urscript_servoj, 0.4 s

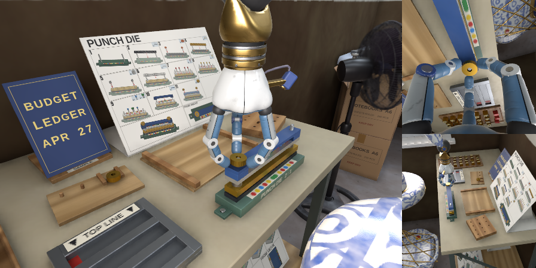R joints 4 12 6 133 -4 34 -128, 383 5 903, 1 -1 -100, -68 73 -2, 32, tips 0 -24 147, 21 12 146, -21 12 146. Torso joints 517. Base. Camera 158 301 1126, 65 -61 -44, -69 -72 -2
servoj([0.0638, 0.2088, 0.0988, 2.3270, -0.0624, 0.5947, -2.2375])
rq_move(198)
set_thumb([0.000, -0.024, 0.147])
set_index([0.021, 0.012, 0.146])
set_middle([-0.021, 0.012, 0.146])
set_torso([0.517])
set_base([0.000, 0.000, 0.0000])

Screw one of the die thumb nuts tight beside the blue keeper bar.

servoj([0.1193, 0.2141, 0.1517, 2.3250, -0.0702, 0.5964, -2.8916])
set_thumb([0.000, -0.023, 0.147])
set_middle([-0.020, 0.012, 0.146])
